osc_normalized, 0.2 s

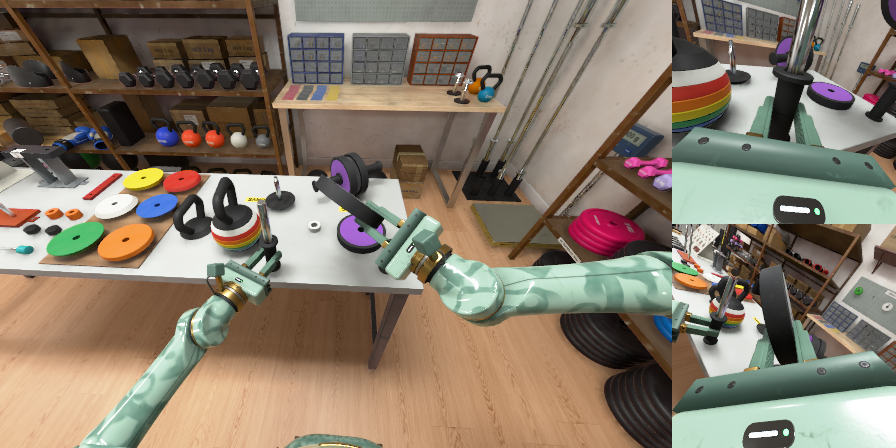R 463 -31 248, 71 70 2, 51 -54 67, 26. L 493 195 73, 93 -37 -5, -37 -93 -6, 29. Base. Head 4 45. Camera 137 5 546, 71 5 -71, 7 -100 0

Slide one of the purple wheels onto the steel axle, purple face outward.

[0.003, 0.058, 0.011, -0.163, -0.164, 0.032, 0.72, -0.002, 0.011, -0.059, -0.076, -0.033, 0.051, 0.98, 0.000, 0.000, 0.000, 0.000, 0.000]
